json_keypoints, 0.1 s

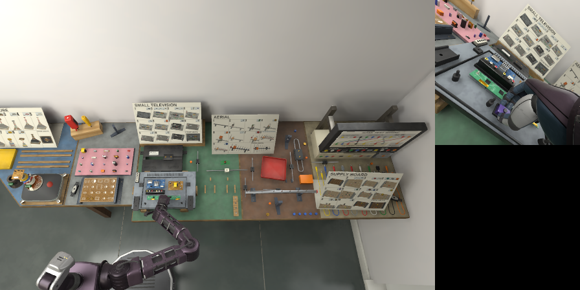R 458 -265 847, 4 4 -100, 100 -5 3, 11, tips 13 27 104, 21 51 105, 5 52 105, -9 36 47, -18 35 43. Base. Camera 49 -557 2472, 43 -2 -90, -3 -100 1
{"arm": {"points": [453.7, -269.8, 966.7, 442.3, -263.9, 846.4, 473.7, -265.6, 847.4], "thumb": [13.3, 27.0, 104.0], "index": [21.3, 50.6, 105.1], "middle": [5.1, 51.6, 104.9], "ring": [-8.9, 35.7, 46.7], "little": [-18.4, 34.9, 42.6]}, "base": [0.0, 0.0, 0.000]}

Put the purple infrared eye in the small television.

{"arm": {"points": [453.2, -269.0, 965.3, 439.6, -262.9, 845.0, 475.0, -264.8, 846.1], "thumb": [13.3, 24.0, 104.0], "index": [21.3, 53.6, 105.1], "middle": [5.1, 54.6, 104.9], "ring": [-9.0, 35.9, 46.3], "little": [-18.1, 34.9, 42.6]}, "base": [0.2, -0.2, 0.000]}
